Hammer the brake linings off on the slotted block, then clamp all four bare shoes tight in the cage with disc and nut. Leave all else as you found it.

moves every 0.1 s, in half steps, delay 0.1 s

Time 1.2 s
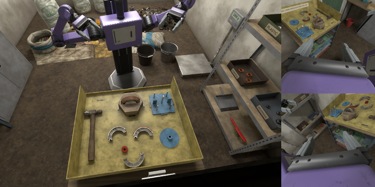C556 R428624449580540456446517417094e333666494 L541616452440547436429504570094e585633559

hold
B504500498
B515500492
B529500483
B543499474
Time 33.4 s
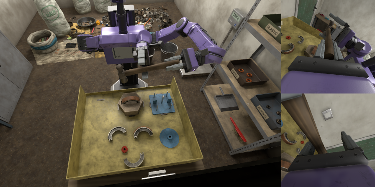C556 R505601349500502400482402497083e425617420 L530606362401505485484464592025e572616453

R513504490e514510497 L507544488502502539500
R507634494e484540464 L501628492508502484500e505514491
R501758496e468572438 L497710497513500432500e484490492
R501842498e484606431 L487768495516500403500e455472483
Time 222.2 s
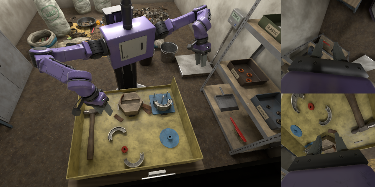C556 R461648321526596495411526539044e384610377 L593644402524591465464542584035e605614499

R501566464545564494500e532504472
R501572464546564497500e536510469
R500574466543560500500
R502568468539554500500
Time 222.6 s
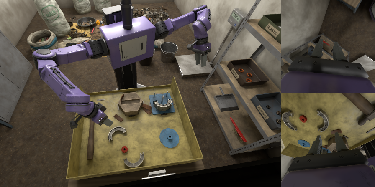C556 R461660314530595512434511574044e390611372 L593644402524591465464542584035e605614499

R502550477528538500500
R501530486519524501500
R500514494
hold
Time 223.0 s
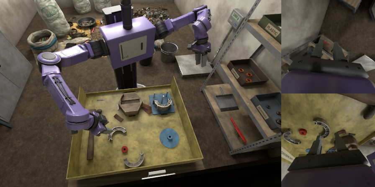C556 R462667311532593519449500586044e394612368 L593644402524591465464542584035e605614499

R500500500500502500500
hold
hold
R504518501
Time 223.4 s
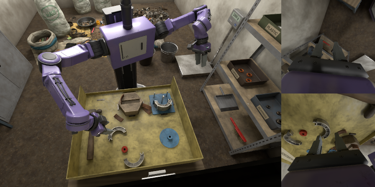C556 R462667311532593519450500587044e394612368 L593644402524591465464542584035e605614499

R510536502
R517554505500498500500
R521562506
R522562509
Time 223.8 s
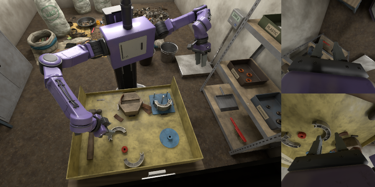C556 R464675312532593520449500586044e396613367 L593644402524591465464542584035e605614499

R520558510
R515546510
R510532506
R505518504
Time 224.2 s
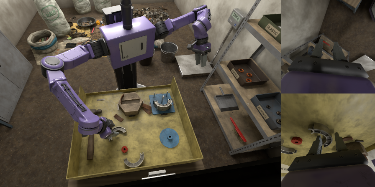C556 R467684313532593520449499586044e397616366 L593644402524591465464542584035e605614499

hold
hold
R500498500498500499460
R500498500498500499460
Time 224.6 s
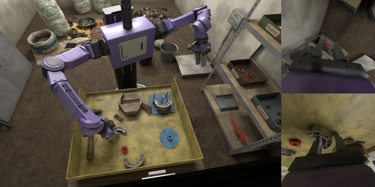C556 R467685313532593519449500586029e397616366 L593644402524591465464542584035e605614499

R500500500500500500471
hold
hold
hold
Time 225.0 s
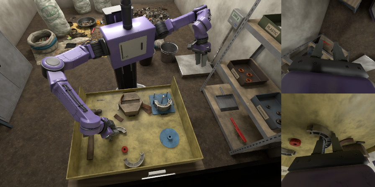C556 R467685313532593519449500586026e397616366 L593644402524591465464542584035e605614499

R498478499
R494456498
R494426498e494482510
R501410503500502500500e496476511
R521402519500506500500e499468513
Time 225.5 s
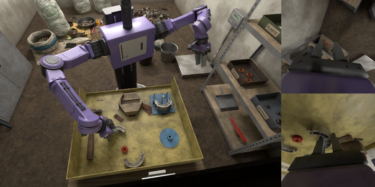C556 R467676313533593519449500586026e396613367 L593644402524591465464542584035e605614499

R542408536500508500500e503462514
R564422555499510502500
R579434567499512502500
R587444575500514500500
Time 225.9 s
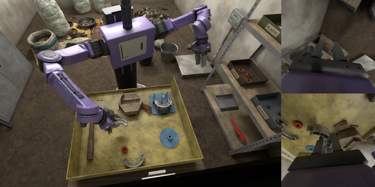C556 R476660321533593516455500589026e397606370 L593644402524591465464542584035e605614499

R591450576500514500500
R591456576501514498500
R592462577501514498500e537460510
R594470579501514498500e541464510
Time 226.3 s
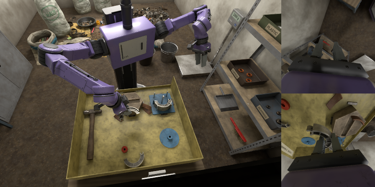C556 R490653332534593514462500592026e403598372 L593644402524591465464542584035e605614499

R595478580500516500500e549462511
R597486583500516500500e556460511
R597494581500516500500
R597502583501514498500
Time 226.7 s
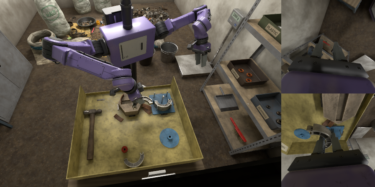C556 R507649346535593510471500596026e412591374 L593644402524591465464542584035e605614499

R595510580501514498500
R595516580501516498500
R592522577501516498500
R581536568501514498500
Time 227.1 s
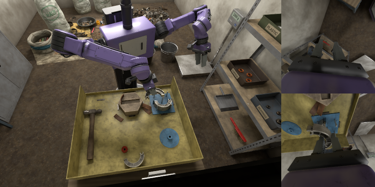C556 R524651360536593507480500598026e426585377 L593644402524591465464542584035e605614499

R563548553499510497500
R539554532e543506500
R518548514
R505532504
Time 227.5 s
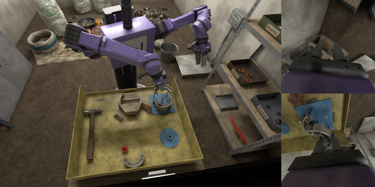C556 R535660369537593505486500599026e435584378 L593644402524591465464542584035e605614499

hold
hold
R500500500500500500500
hold
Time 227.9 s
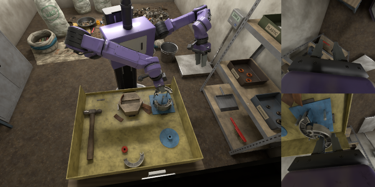C556 R535662370537593505486500599026e435585378 L593644402524591465464542584035e605614499

hold
R496510499502498501500
R494522498502496501500
R494538498
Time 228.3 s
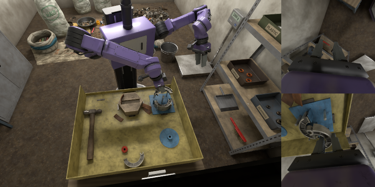C556 R535663369537593506485500599026e435586377 L593644402524591465464542584035e605614499

R496548499502498501500
R498554499
R500558500
R500556500
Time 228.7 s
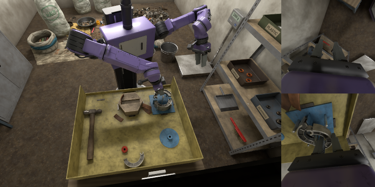C556 R534673369536593507484498599026e438588375 L593644402524591465464542584035e605614499

R499554502
R498544499
R498534499
hold
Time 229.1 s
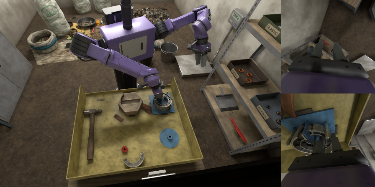C556 R534680369536593507484499599026e440591373 L593644402524591465464542584035e605614499

hold
hold
R499500502500500500510
hold
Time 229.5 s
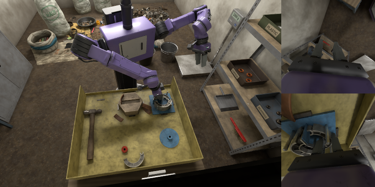C556 R534682369537593507484499599028e441591373 L593644402524591465464542584035e605614499

hold
hold
R498498499
R493482497
R486464497
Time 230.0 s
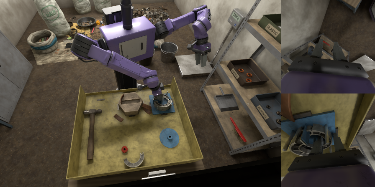C556 R534682369537593507484499599036e440591373 L593644402524591465464542584035e605614499

R484442496
R486430499
R491410496e466478515
R493400491501506503500e469478518
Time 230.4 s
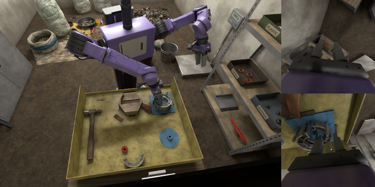C556 R531672369537593507484499599036e434587376 L593644402524591465464542584035e605614499

R486414460502524507500e481476521
R477442427504546512500e495478524
R467478397505564515500e509482521
R462502382505572515500e519488516
